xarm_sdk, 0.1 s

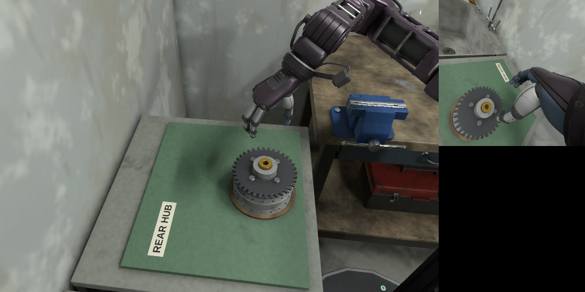R 445 -142 240, -1 1 -100, 88 47 0, 66, tips 13 0 105, 20 79 105, 5 79 105, -8 34 55, -18 33 50. Base. Camera 482 349 693, 9 -68 -73, -99 -12 -1
arm.set_servo_cartesian([445.3, -141.7, 239.7, -179.8, -0.7, 118.1])
arm.set_gripper_position(694)
arm.move_thumb(12.5, 0.3, 104.7)
arm.move_index(20.0, 78.6, 105.3)
arm.move_middle(5.4, 78.6, 105.4)
arm.move_ring(-8.3, 33.7, 55.4)
arm.move_little(-18.0, 32.6, 50.0)
base.move(0.0, 0.0, 0.0)

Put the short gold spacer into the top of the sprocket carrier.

finish()
